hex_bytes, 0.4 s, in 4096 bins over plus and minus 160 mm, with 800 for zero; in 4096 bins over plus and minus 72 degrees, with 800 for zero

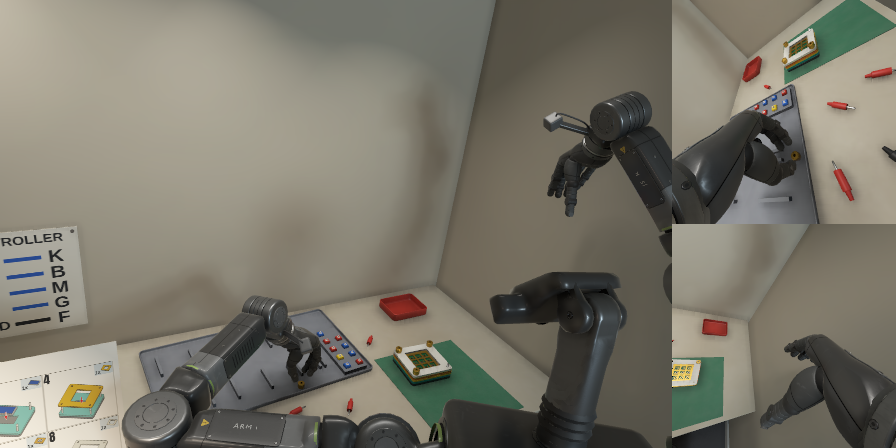R 499 305 945, 0 100 0, 14 0 99, 96, tips 15 -12 123, 21 106 124, 4 106 125, -13 107 122, -28 104 102. L -1 754 886, 0 100 0, -68 0 -73, 22, tips 15 -28 124, 24 -66 125, 6 -65 125, -10 -40 66, -21 -39 60. Base. Camera 1599, 4 39 92, 99 -10 0

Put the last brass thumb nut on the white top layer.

8008008008008008000008008008008008008008008008008008008008008008007FC80886B7F37FC7FFC4A800800800800800800800800800800800800800800800800800800
